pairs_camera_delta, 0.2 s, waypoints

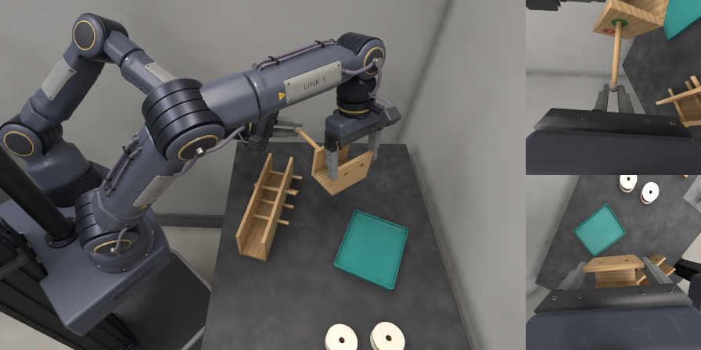R 189 -25 680, 13 79 60, -85 40 -34, 99. L 77 -113 781, 88 -1 48, -30 78 56, 16. Camera 794, -4 -66 -75

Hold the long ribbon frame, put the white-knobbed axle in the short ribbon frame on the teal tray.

R: position x=+0 y=+0 z=+0 rotation rx=+0.1 ry=-0.1 rz=+0.0 grip=-10 | L: position x=+11 y=+14 z=-13 rotation rx=+0.1 ry=+0.0 rz=+0.0 grip=-15
